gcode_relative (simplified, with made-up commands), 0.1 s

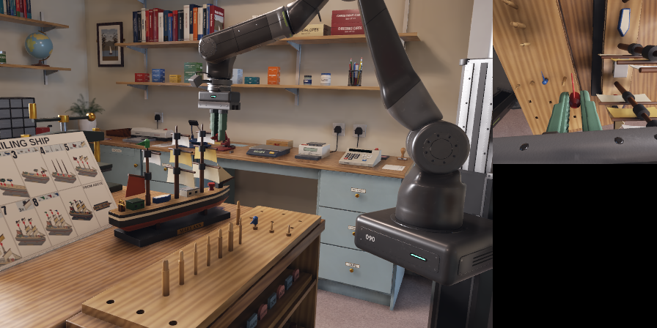R 386 -437 276, 2 1 -100, 36 -93 0, 13. Base. Camera 928 543 403, -54 -82 -18, -84 54 3

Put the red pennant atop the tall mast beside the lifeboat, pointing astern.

G91 G1 X13.6 Y-15.1 Z12.9 A0.0 B-0.1 C-0.5 S7.0
